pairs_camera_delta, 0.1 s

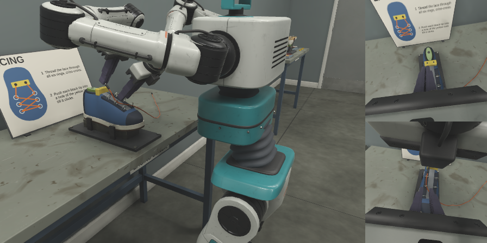R -203 -92 974, -63 50 60, 52 -30 80, 20. L -281 -150 1000, -49 66 57, 52 -31 80, 2. Base. Camera 1301, 1 -93 -37

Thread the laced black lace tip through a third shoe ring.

R: position x=-11 y=-13 z=+6 rotation rx=-0.6 ry=+0.3 rz=-0.7 | L: position x=+3 y=+1 z=+3 rotation rx=-3.4 ry=+2.0 rz=-5.2 grip=-2 | base forward=+0 left=+0 turn_left=+0.0
